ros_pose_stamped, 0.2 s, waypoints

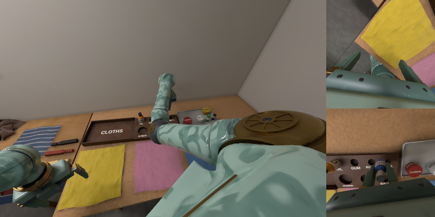R 490 -431 105, 0 -1 -100, -41 -91 1, 29. L 416 132 135, 0 0 -100, -1 -100 0, 110. Base. Head -43 43. Camera 119 -57 602, 54 -50 -68, -68 -73 0
right_pose: {position: {x: 0.4900, y: -0.4310, z: 0.1049}, orientation: {x: 0.977, y: -0.212, z: -0.001, w: 0.004}}
right_gripper: {position: 0.0289}
left_pose: {position: {x: 0.4163, y: 0.1318, z: 0.1348}, orientation: {x: -1.000, y: 0.004, z: -0.001, w: 0.001}}
left_gripper: {position: 0.1100}
base: {forward: 0.0000, left: 0.0000, turn_left: 0.000}
head: {pan: -0.750, tilt: 0.749}

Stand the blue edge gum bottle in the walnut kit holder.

right_pose: {position: {x: 0.5261, y: -0.3624, z: 0.1052}, orientation: {x: 0.978, y: -0.207, z: -0.001, w: 0.003}}
right_gripper: {position: 0.0257}
left_pose: {position: {x: 0.4163, y: 0.1317, z: 0.1348}, orientation: {x: -1.000, y: 0.000, z: 0.000, w: 0.000}}
head: {pan: -0.749, tilt: 0.750}
